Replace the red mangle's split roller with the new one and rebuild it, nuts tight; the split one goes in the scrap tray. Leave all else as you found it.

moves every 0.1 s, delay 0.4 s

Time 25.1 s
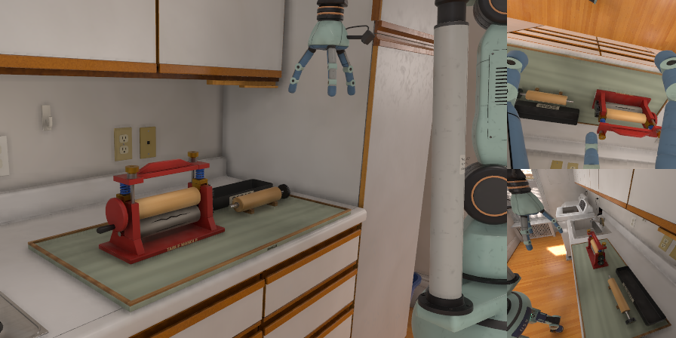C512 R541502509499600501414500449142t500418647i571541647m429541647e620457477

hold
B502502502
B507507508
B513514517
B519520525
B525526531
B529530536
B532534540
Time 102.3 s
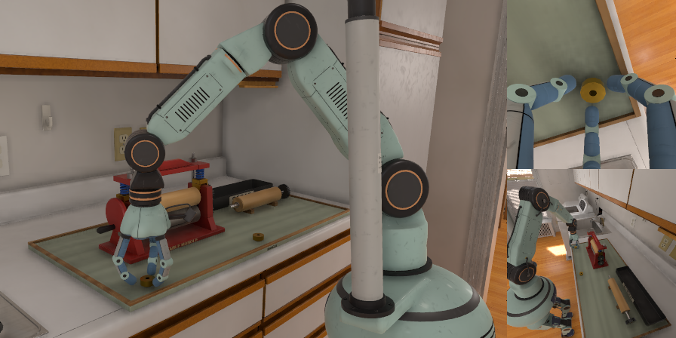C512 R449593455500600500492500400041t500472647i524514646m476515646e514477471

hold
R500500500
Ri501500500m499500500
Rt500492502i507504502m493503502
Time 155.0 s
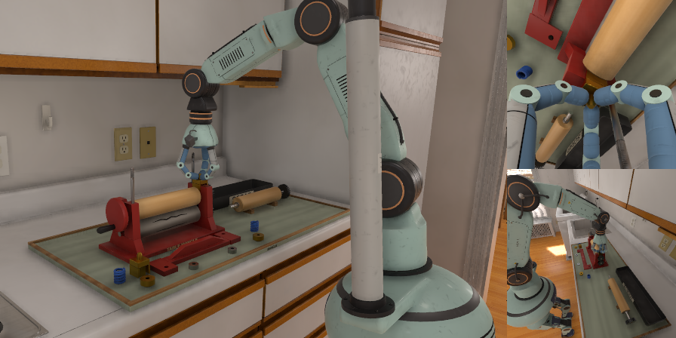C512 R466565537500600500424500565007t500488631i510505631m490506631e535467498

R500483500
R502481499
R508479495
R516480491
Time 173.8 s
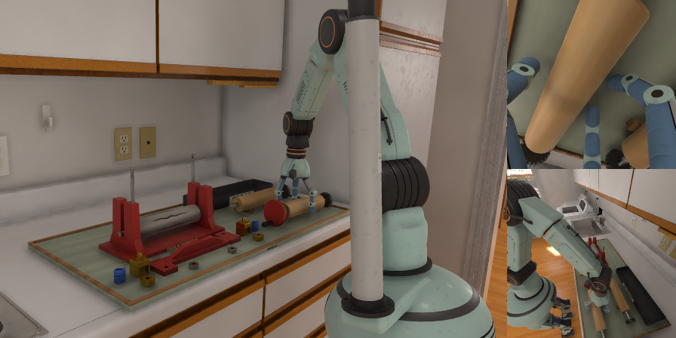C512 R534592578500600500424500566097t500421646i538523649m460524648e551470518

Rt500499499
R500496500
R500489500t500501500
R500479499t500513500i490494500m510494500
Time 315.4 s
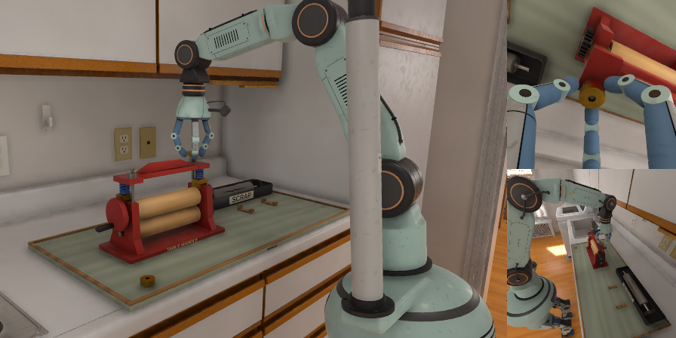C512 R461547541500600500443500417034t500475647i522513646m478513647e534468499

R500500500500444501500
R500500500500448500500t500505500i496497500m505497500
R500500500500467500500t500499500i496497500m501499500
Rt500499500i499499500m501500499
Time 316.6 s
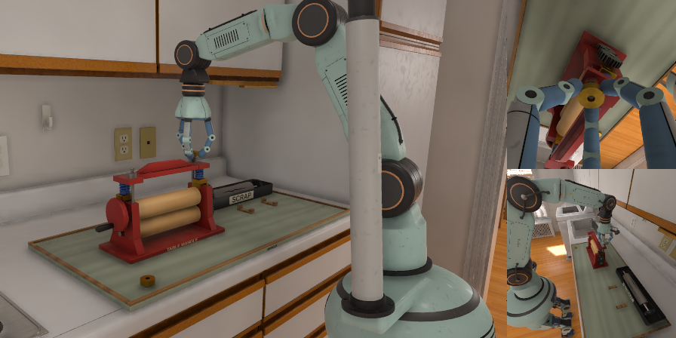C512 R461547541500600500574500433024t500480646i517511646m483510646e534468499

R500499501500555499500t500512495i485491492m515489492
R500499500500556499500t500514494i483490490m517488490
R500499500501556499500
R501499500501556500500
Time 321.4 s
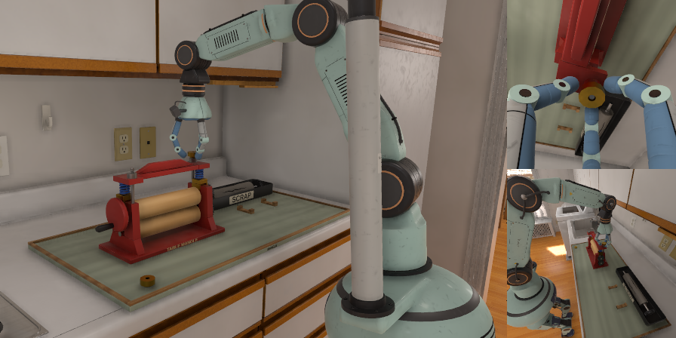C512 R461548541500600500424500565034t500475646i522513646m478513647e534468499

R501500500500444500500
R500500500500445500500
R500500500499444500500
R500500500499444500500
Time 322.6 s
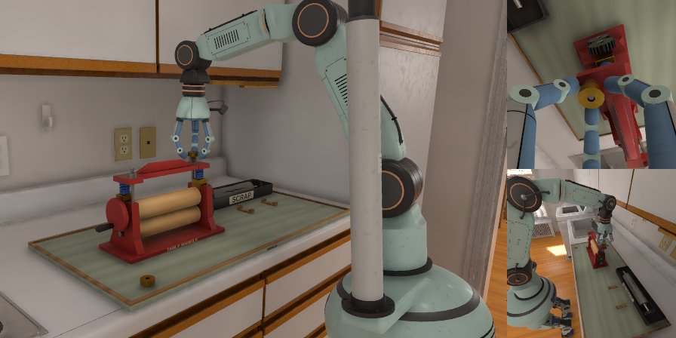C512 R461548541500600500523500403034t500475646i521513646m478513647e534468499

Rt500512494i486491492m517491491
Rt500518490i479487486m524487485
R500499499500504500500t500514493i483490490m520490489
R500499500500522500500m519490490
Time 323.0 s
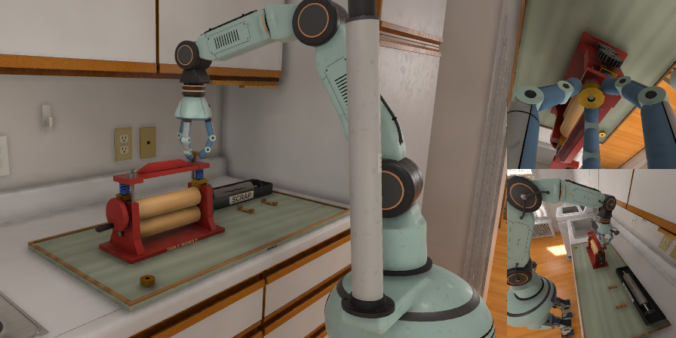C512 R461548541500600500574500432026t500480647i518511647m481510647e534468499

R500499500500542500500
R500499500500552499500i483492491m518488490
R500499500500553499500t500516492i480491489m520487488
R500499500500553500500t500518491i478490487m523485486
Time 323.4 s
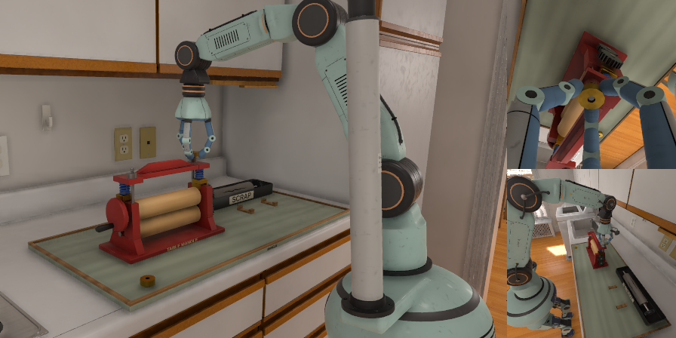C512 R461548541500600500570500428023t500481646i517509645m483510646e534468499

R500499500500553500500t500519490i475488485m525484484
R500499500500553499500
R500499500500553499500
R500499500501553500500t500519490i475489485m524484484
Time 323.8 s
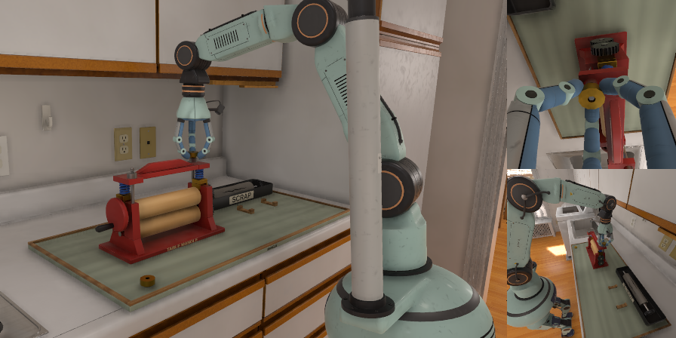C512 R461548541500600500501500400023t500481646i517509646m484510646e534468499

R500499500501554500500
R500499500500554499500
R500499500499554499500
R500499500500553500500
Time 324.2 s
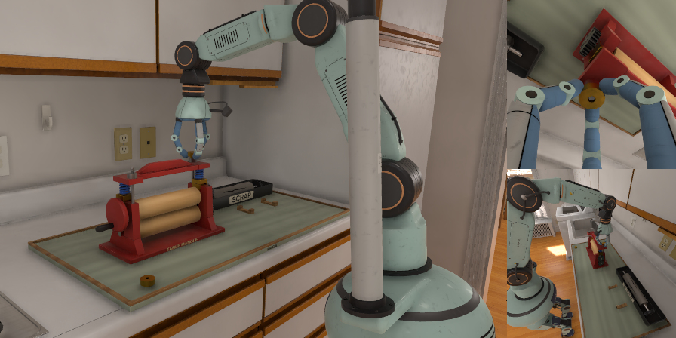C512 R461548541500600500429500429022t500481646i517509645m484510646e534468499

R500499500500552500500
R500499500500554500500
R500499501500554500500
R500499501500554499500
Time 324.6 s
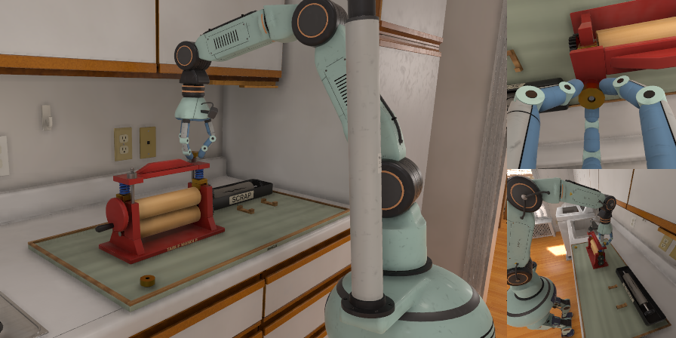C512 R461548541500600500400500502022t500481646i517509645m484510646e534468499

R500499501500554499500
R500499500500553500500i474491485m523483484
R500499500501553500500
R500499500500553500500i471495485m520479485
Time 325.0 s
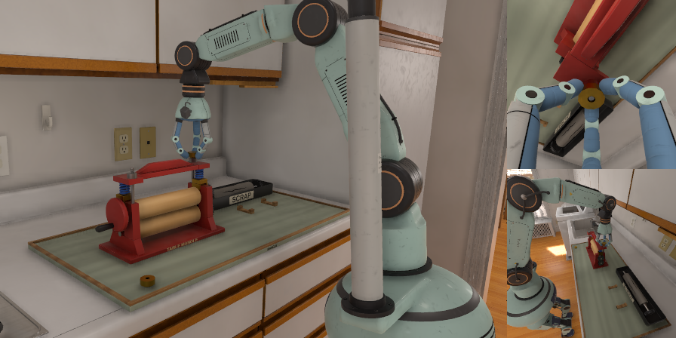C512 R461548541500600500432500573022t500481646i517509645m484510646e534468499

R500499500500550500500i470496484m518477485
R500499501500532500500i470497484m516474485
Rm512471485
Rt501520489i472500486m513469484
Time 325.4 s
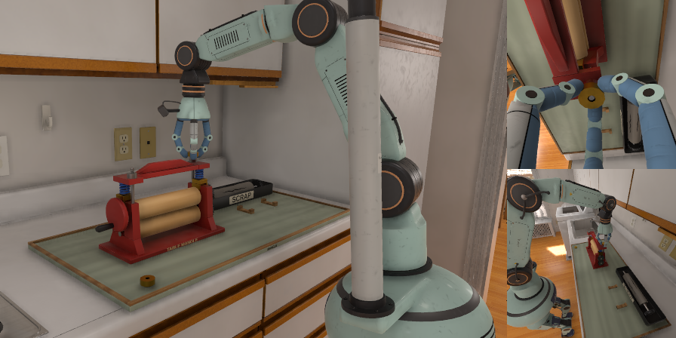C512 R461548541500600500505500600023t500481646i519505645m488514645e534468499

Ri474502487m513468483
Rt500516492i480498490m512475487
Rt500506498i493500498m505493497
Rt500499500i501500500m499501500
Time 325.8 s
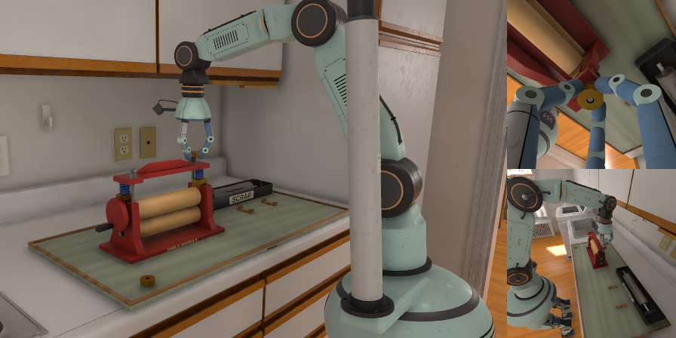C512 R460548542500600500541500591021t500481646i516503644m489516646e534468499

Rt500497500i502502500m497501500
Rt500495499i503503499m495502500
Rt500494500i504507501m491501501
Ri505508501m490497501
R500500499t500498501i503507502m493496501
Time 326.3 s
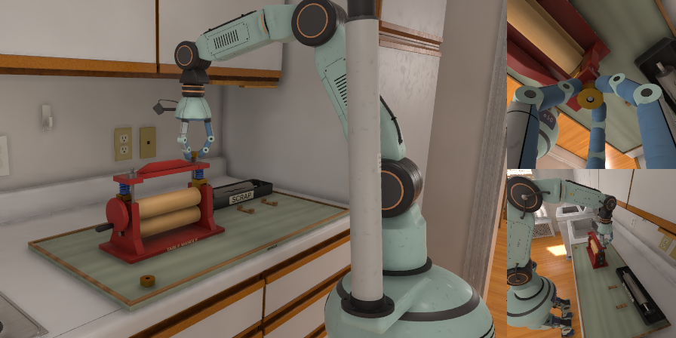C512 R460548541500600500541500591026t500478646i519504645m488518646e534468499

R500499499m496496500
R500492500
R500484500t500499500i501501500m498499500
R501480496500498500500m498500500
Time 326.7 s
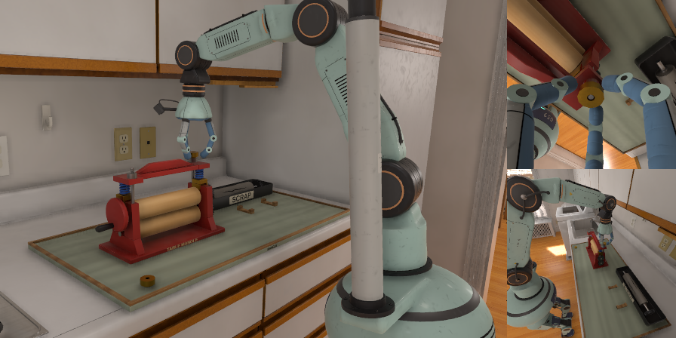C512 R461548541500600500541500591038t500473646i523512646m478516647e534468499

R503479491500496500500
R506486484500490500500
R507494478500484500500
R508500474500482500500
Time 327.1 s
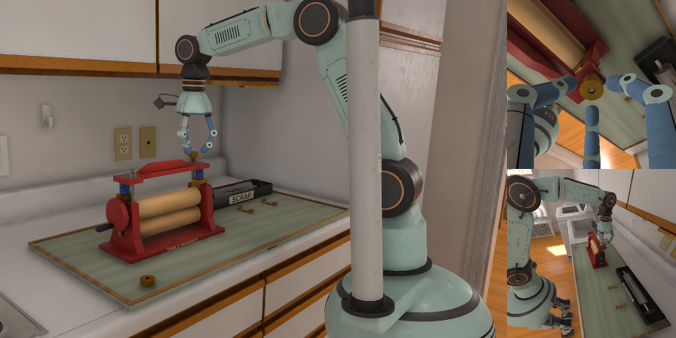C512 R461542541500600500540500592039t500472647i524514647m476514647e535467498

R509501473500482500500
R508502473500482499500
R507503473499482500500
R505505474499481500500
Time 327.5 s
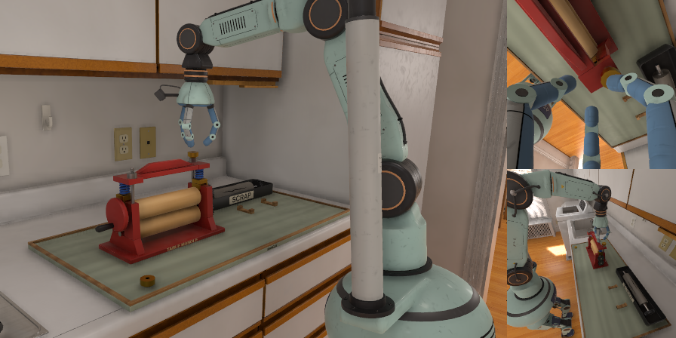C512 R464538532499600500521500598041t500472647i524514647m475514647e541464493

R504506474500481500500
R502508474500482500500
R501510475499482500500
R499512476499482500500
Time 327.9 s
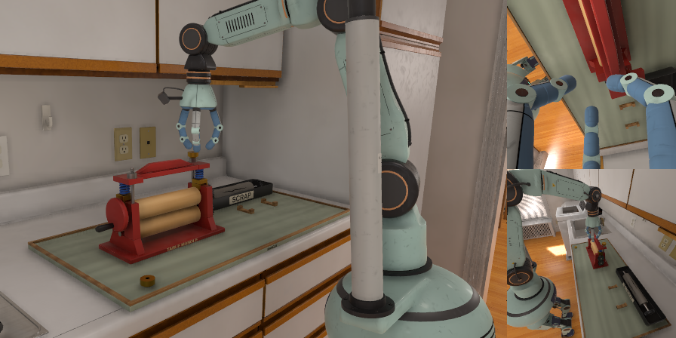C512 R467540520500600500493500600041t500472647i524514647m475514647e546461489

R496514477500482500500
R494515478500482500500
R493516478499482500500
R493517477499481500500
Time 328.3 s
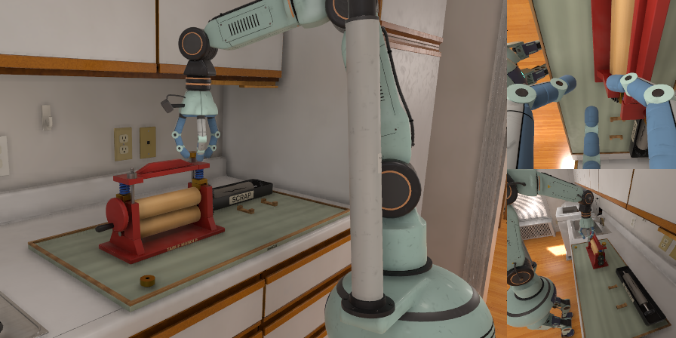C512 R467544509500600500466500594041t500472647i524514647m475514647e548460486

R493517477500482500500
R493517477500482500500
R493517478499482500500
R493517478499481500500
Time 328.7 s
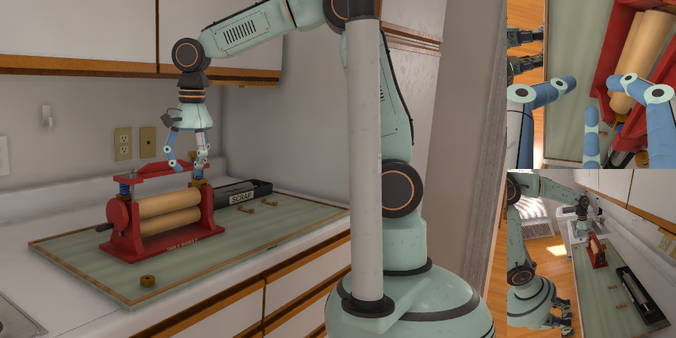C512 R464550501500600500444500583041t500472647i524514647m475514647e546461486

R493517478500481500500
R493517477500482501500
R493517478499482501500
R493517478499482500500
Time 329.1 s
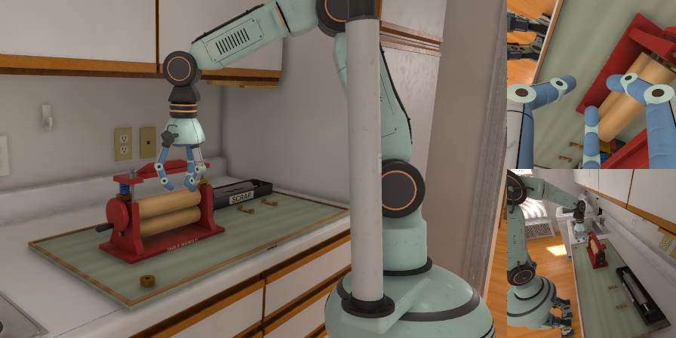C512 R461559489500600500421500562041t500472647i524514647m475514647e540463484

R493517478500482500500
R493517478500482500500
R493517478500482500500
R493517477499481500500
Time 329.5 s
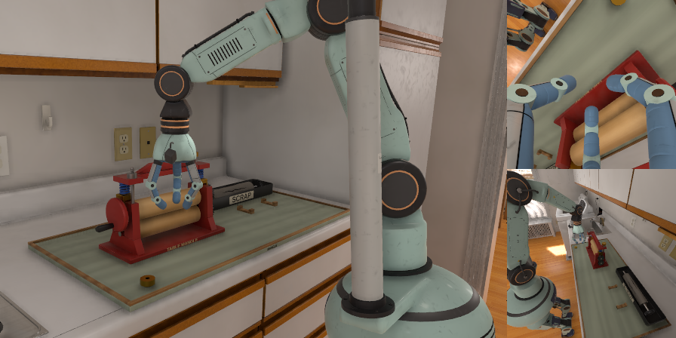C512 R457566480500600500407500538041t500472647i524514647m475514647e535465482

R492517477499481501500
R493517478500482501500
R493517478500482500500
R493517479500482500500
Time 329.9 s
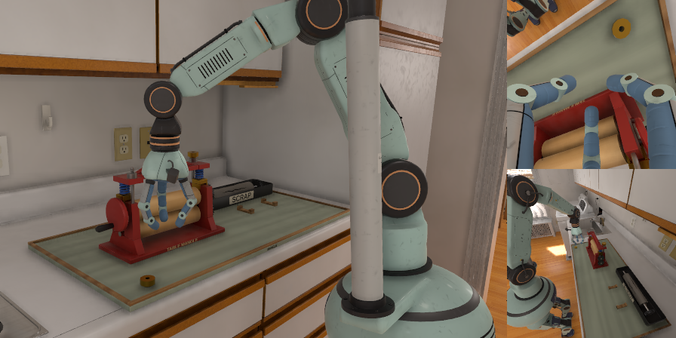C512 R454574470500600500400500510041t500472647i524514647m475514647e528468478

R493517479499482500500
R494513483499486500500
R496509487500490500500
R499505494
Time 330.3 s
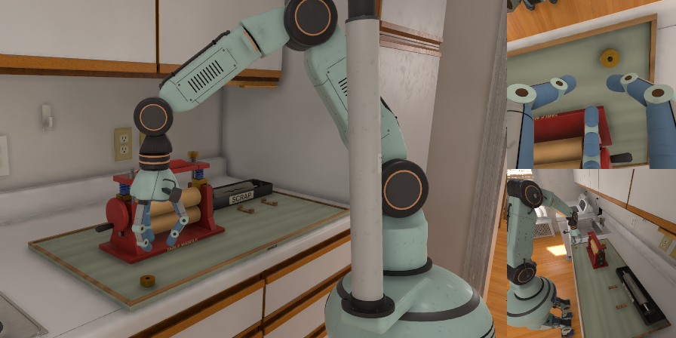C512 R451581460500600501402500482041t500472647i524514647m475514647e522471474

R500501498
hold
hold
R500507500
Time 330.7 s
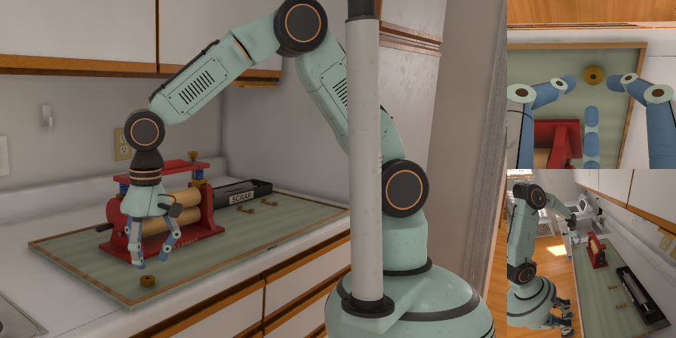C512 R449586455500600501406501467041t500472647i524514647m475514647e518474472

R500515499
R500520499
R500521499t500505500i496498500m504497500
R501516500
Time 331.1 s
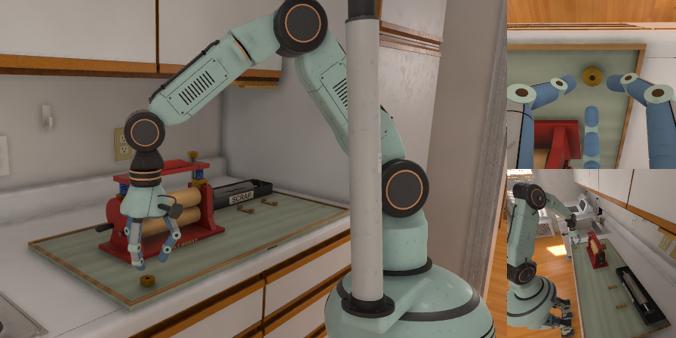C512 R449586455500600500405500467041t500472647i524514647m475514647e518474472

R501511500t500505500i496498500m504497500
R500505500t500505500i496498500m505498500
Rt500505500i496498500m505498500
Rt500505500i496498500m505498500
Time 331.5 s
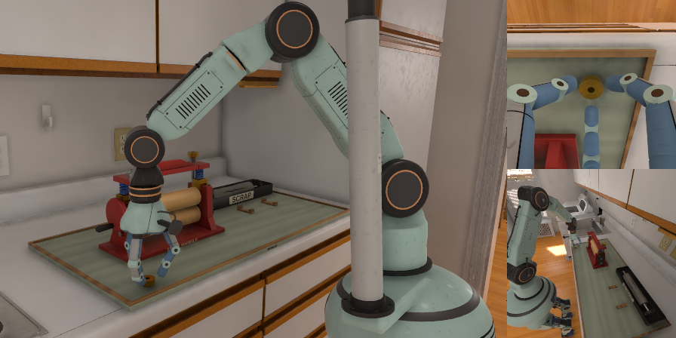C512 R449594454500600500405500468037t500474647i523513647m477513647e514477471

R500500500t500501500i499500500m501499500
Rt500505497i493496496m507495496
Rt500511495i486492493m514491493
R500499500t500515493i482489490m518489490
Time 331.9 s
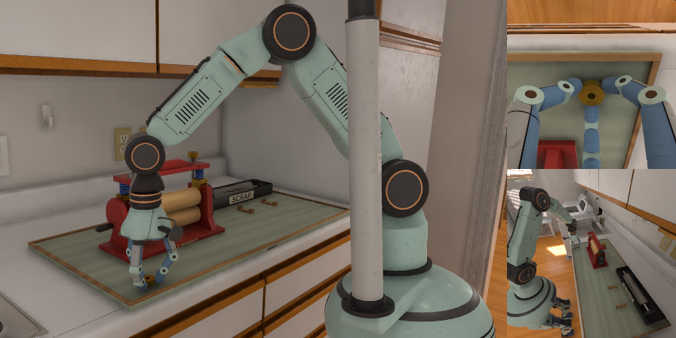C512 R449596454500600500405500468026t500480647i519511647m482511647e513478471

R500494500i483490491
R500487500500499500500
R500480500500497500500i484490491
R500474501500496500500
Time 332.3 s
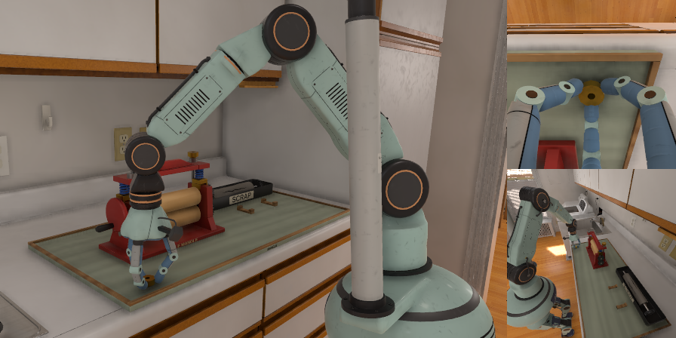C512 R449596454500600500405500468023t500481646i517510646m483510646e513478471

R499464503500494500500
R497456506499491500500
R493455513499488500500
R490459520500485500500
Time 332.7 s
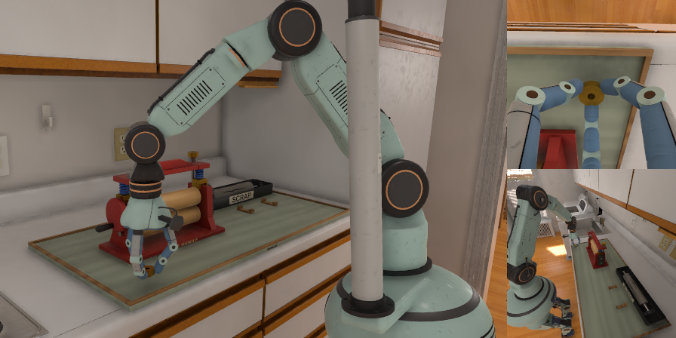C512 R449590454500600500406500465023t500481646i517510646m483510646e515476471

R488462526500483500500
R487463529500482500500
R486464531501482500500
R485464531501482500500
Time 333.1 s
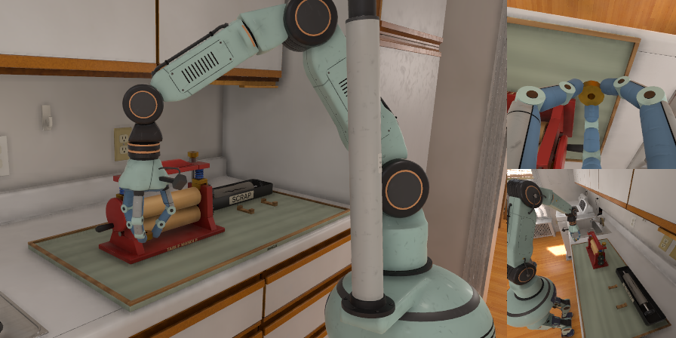C512 R446569460500600499414499448023t500481646i517510646m483510646e524470475

R485464531500482500500
R485464530500483500500
R487467528500484500500
R489471525501486500500
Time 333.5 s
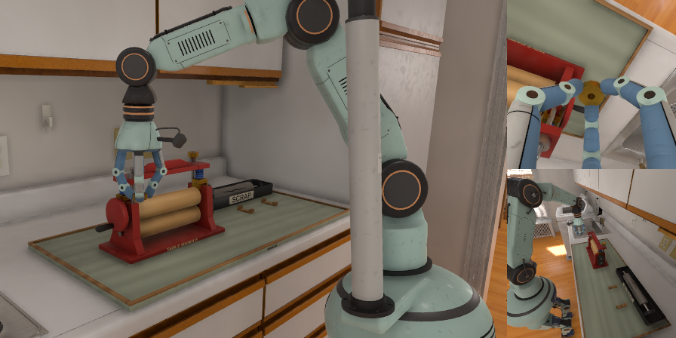C512 R441553473500600500432500427023t500481646i517510646m483510646e525469479

R491479519501489500500
R494487511500493500500
R497494505
hold
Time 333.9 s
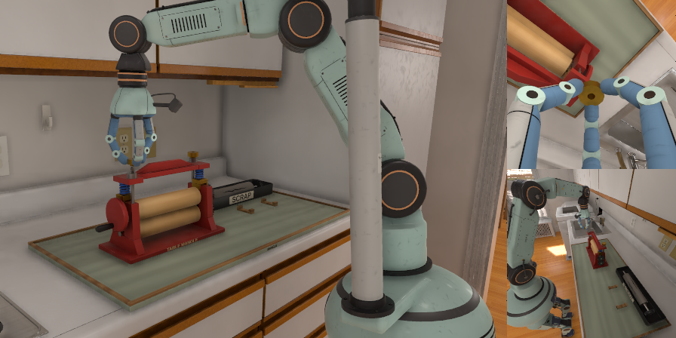C512 R436540484500600499449499414023t500481646i517510646m483510646e523471482

hold
R500507500
R500514500
R500517501
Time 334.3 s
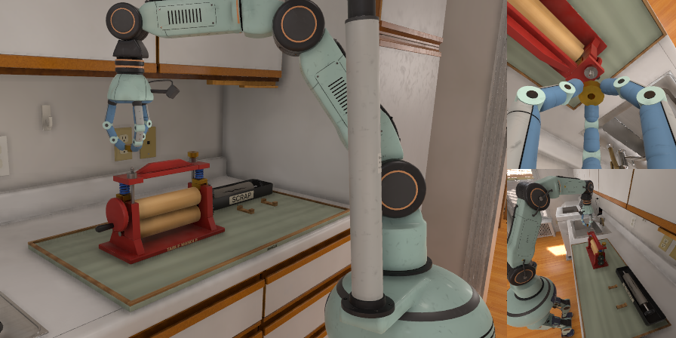C512 R434535489500600500457500410023t500481646i517510646m483510646e520473483

R500516501
R500513500
R500510500
R500508500
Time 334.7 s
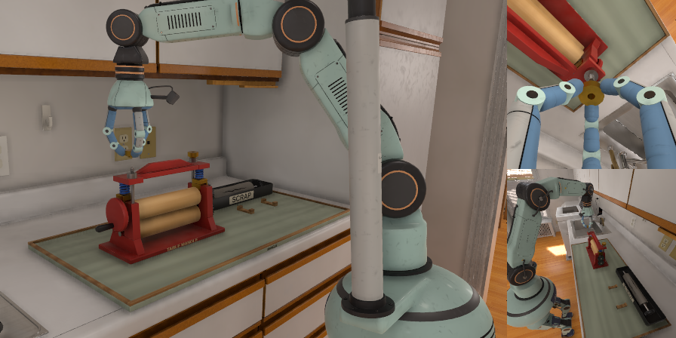C512 R434540489500600500456500410023t500481646i517510646m483510646e520473483

R500508500
Ri485490492m516489490
hold
hold
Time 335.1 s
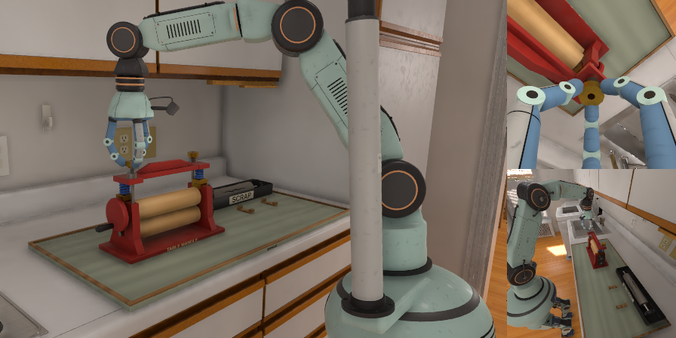C512 R434544489500600500456500410023t500481646i517510646m483510646e520473484

R500501500500522500500
R500501500501545500500
R500500501500554500500
R500501501500555500500
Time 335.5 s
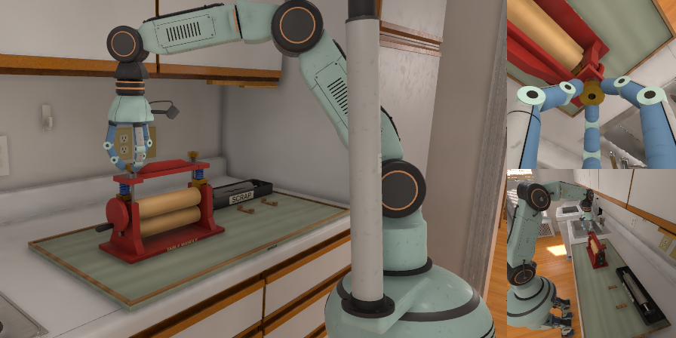C512 R434546489500600500456500410023t500481646i518510646m484510646e520473484

R500501501500555499500
R500500500500554499500i483491491m514487491
R500500500500555500500
R500501500501555500500
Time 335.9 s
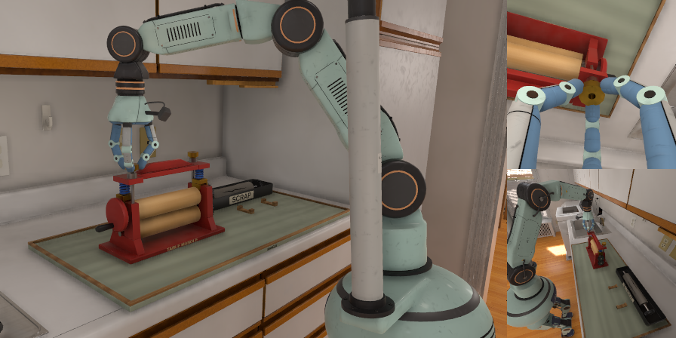C512 R434546489500600500407500463023t500481646i518510646m484511646e520473484

R500501501501554500500
R500500501500554500500
R500500501500555500500
R500501501500555500500
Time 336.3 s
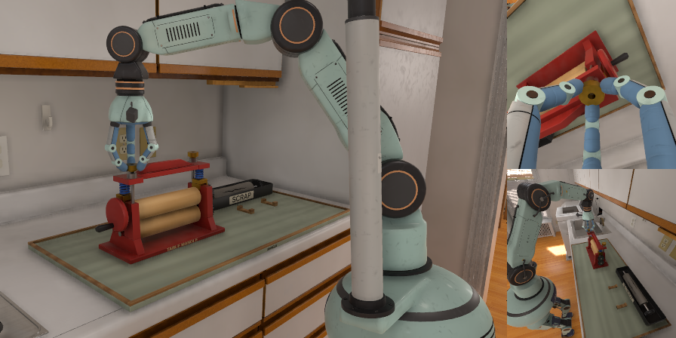C512 R434546489500600500410500543023t500481646i518510646m484510646e519473483

R500501500501555500500
R500500500501554500500
R500500501500555500500
R500501501500555500500
